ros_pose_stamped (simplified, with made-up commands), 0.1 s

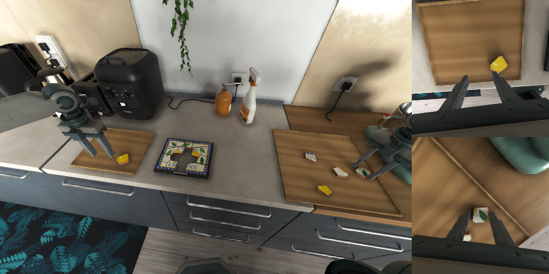R 415 -681 32, 0 0 -100, -93 -36 0, 51. L 578 368 72, 0 0 -100, -18 -98 0, 63. Base. Head -6 46. Camera 134 -10 587, 69 -7 -72, -10 -99 0
right_pose: {position: {x: 0.4150, y: -0.6810, z: 0.0319}, orientation: {x: -0.826, y: 0.564, z: 0.003, w: 0.001}}
right_gripper: {position: 0.0506}
left_pose: {position: {x: 0.5776, y: 0.3677, z: 0.0723}, orientation: {x: -0.996, y: 0.093, z: 0.001, w: 0.001}}
left_gripper: {position: 0.0632}
base: {forward: 0.0000, left: 0.0000, turn_left: 0.000}
head: {pan: -0.104, tilt: 0.803}

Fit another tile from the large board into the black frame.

right_pose: {position: {x: 0.4153, y: -0.6815, z: 0.0280}, orientation: {x: -0.825, y: 0.566, z: 0.001, w: 0.002}}
left_pose: {position: {x: 0.5774, y: 0.3677, z: 0.0724}, orientation: {x: -0.996, y: 0.093, z: 0.001, w: 0.001}}
base: {forward: 0.0000, left: 0.0001, turn_left: 0.000}
head: {pan: -0.101, tilt: 0.803}
